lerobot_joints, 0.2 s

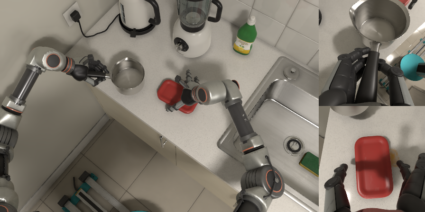R joints 57 29 -54 73 -102 68 -131, 670 -87 40, 22 53 -82, 94 -33 4, 122, tips 0 -71 145, 23 102 129, 0 69 147, -23 102 129. L joints 50 39 -36 74 -97 80 -144, 667 229 88, 22 -58 -79, -94 -34 -2, 0, tips 0 8 144, 23 -12 147, 0 -6 146, -23 -2 144. Torso joints 747. Base. Camera 189 -191 1164, 35 14 -93, 23 -97 -6
{"right_j1.pos": 56.8, "right_j2.pos": 28.9, "right_j3.pos": -54.3, "right_j4.pos": 73.3, "right_j5.pos": -102.3, "right_j6.pos": 68.3, "right_j7.pos": -131.2, "right_grip.pos": 97, "right_thumb_x.pos": 0.0, "right_thumb_y.pos": -70.7, "right_thumb_z.pos": 145.4, "right_index_x.pos": 23.0, "right_index_y.pos": 102.4, "right_index_z.pos": 129.3, "right_middle_x.pos": 0.0, "right_middle_y.pos": 68.8, "right_middle_z.pos": 146.9, "right_ring_x.pos": -23.0, "right_ring_y.pos": 102.2, "right_ring_z.pos": 129.2, "left_j1.pos": 50.1, "left_j2.pos": 38.8, "left_j3.pos": -35.6, "left_j4.pos": 74.2, "left_j5.pos": -97.2, "left_j6.pos": 80.0, "left_j7.pos": -143.5, "left_grip.pos": 0, "left_thumb_x.pos": 0.0, "left_thumb_y.pos": 7.8, "left_thumb_z.pos": 144.2, "left_index_x.pos": 23.0, "left_index_y.pos": -12.4, "left_index_z.pos": 146.9, "left_middle_x.pos": 0.0, "left_middle_y.pos": -6.4, "left_middle_z.pos": 146.1, "left_ring_x.pos": -23.0, "left_ring_y.pos": -2.4, "left_ring_z.pos": 144.2, "t1.pos": 746.8, "forward.pos": 0.0, "left.pos": 0.0, "turn_left.pos": 0.0}

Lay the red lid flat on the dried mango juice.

{"right_j1.pos": 57.0, "right_j2.pos": 28.4, "right_j3.pos": -54.3, "right_j4.pos": 71.8, "right_j5.pos": -101.3, "right_j6.pos": 68.7, "right_j7.pos": -133.8, "right_grip.pos": 97, "right_thumb_x.pos": 0.0, "right_thumb_y.pos": -70.3, "right_thumb_z.pos": 145.5, "right_index_x.pos": 23.0, "right_index_y.pos": 102.6, "right_index_z.pos": 129.6, "right_middle_x.pos": 0.0, "right_middle_y.pos": 68.6, "right_middle_z.pos": 147.0, "right_ring_x.pos": -23.0, "right_ring_y.pos": 102.5, "right_ring_z.pos": 128.9, "left_j1.pos": 49.8, "left_j2.pos": 38.9, "left_j3.pos": -35.3, "left_j4.pos": 74.3, "left_j5.pos": -96.8, "left_j6.pos": 79.8, "left_j7.pos": -143.7, "left_grip.pos": 0, "left_thumb_x.pos": 0.0, "left_thumb_y.pos": -0.1, "left_thumb_z.pos": 140.7, "left_index_x.pos": 23.0, "left_index_y.pos": -2.5, "left_index_z.pos": 142.9, "left_middle_x.pos": 0.0, "left_middle_y.pos": -2.2, "left_middle_z.pos": 144.4, "left_ring_x.pos": -23.0, "left_ring_y.pos": -2.5, "left_ring_z.pos": 144.9, "t1.pos": 746.9, "forward.pos": 0.0, "left.pos": 0.1, "turn_left.pos": 0.0}
